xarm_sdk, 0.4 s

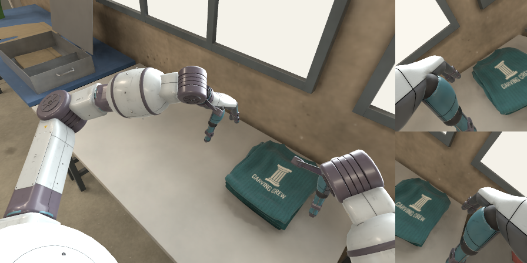R 791 -155 1107, 5 0 -100, 100 6 5, 119, tips 21 -14 152, 30 130 153, 6 130 155. L 786 223 1109, 5 0 -100, -100 1 -5, 119, tips 21 13 152, 30 -129 154, 6 -130 155. Base. Camera 239 -185 1709, 53 51 -68, 71 -70 3
right.set_servo_cartesian([790.8, -155.0, 1106.9, 177.0, 0.5, 93.6])
right.set_gripper_position(850)
right.move_thumb(21.2, -14.1, 151.7)
right.move_index(30.1, 129.8, 153.5)
right.move_middle(6.0, 130.2, 154.7)
left.set_servo_cartesian([786.5, 223.0, 1108.6, -177.2, -0.1, -90.6])
left.set_gripper_position(850)
left.move_thumb(21.4, 13.5, 151.7)
left.move_index(30.3, -128.6, 154.0)
left.move_middle(5.7, -130.2, 154.7)
base.move(0.0, 0.0, 0.0)

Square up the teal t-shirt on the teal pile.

finish()
